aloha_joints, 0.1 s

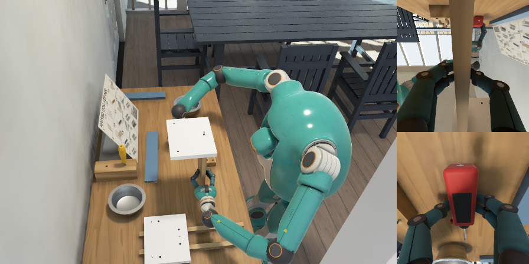R joints 63 59 -65 92 -112 85 -131, 477 -315 27, -1 -18 -98, 100 -5 0, 37, tips 0 -27 145, 12 27 147, -12 27 147. L joints 41 50 -56 96 -18 41 -26, 400 10 143, 2 -100 1, 100 2 5, 11, tips 0 14 145, 12 -15 146, -12 -14 146. Torso joints 474. Base. Camera 568 958 1283, -11 -72 -68, -99 12 4
[0.713, 0.869, -0.973, 1.683, -0.317, 0.709, -0.447, 0.09, 0.000, 0.014, 0.145, 0.012, -0.015, 0.146, -0.012, -0.014, 0.146, 1.094, 1.031, -1.127, 1.600, -1.954, 1.483, -2.280, 0.29, 0.000, -0.027, 0.145, 0.012, 0.027, 0.147, -0.012, 0.027, 0.147, 0.474, 0.000, 0.000, 0.000]

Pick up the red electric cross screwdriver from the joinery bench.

[0.712, 0.870, -0.971, 1.685, -0.319, 0.709, -0.452, 0.00, 0.000, -0.018, 0.127, 0.012, 0.020, 0.124, -0.012, 0.013, 0.133, 1.093, 1.031, -1.127, 1.600, -1.955, 1.483, -2.280, 0.16, 0.000, 0.010, 0.126, 0.012, -0.005, 0.134, -0.012, -0.005, 0.134, 0.475, 0.000, 0.000, 0.000]
